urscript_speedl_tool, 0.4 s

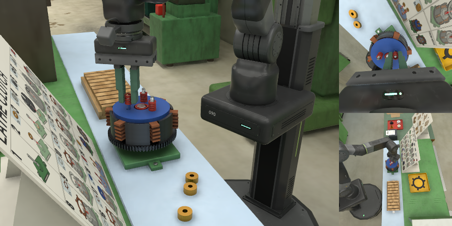R -83 296 695, 0 100 0, -99 0 17, 15. Base. Camera 429, 0 43 90, 100 0 0

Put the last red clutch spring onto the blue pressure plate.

speedl(in_tool([0.000, -0.001, 0.020, 0.00, 0.00, 0.00]), a=5)
rq_move(230)
set_base([0.000, 0.000, 0.000])
